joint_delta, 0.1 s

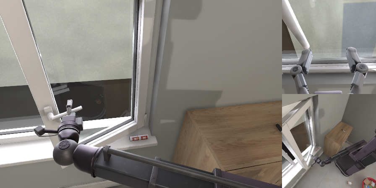R joints -82 132 132 -89 -62 -1, 342 803 492, 94 34 -2, 2 1 100, 51. Torso joints 576. Camera -124 511 960, 79 6 -61, 12 -99 5

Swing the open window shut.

R500500500490500505500 T472
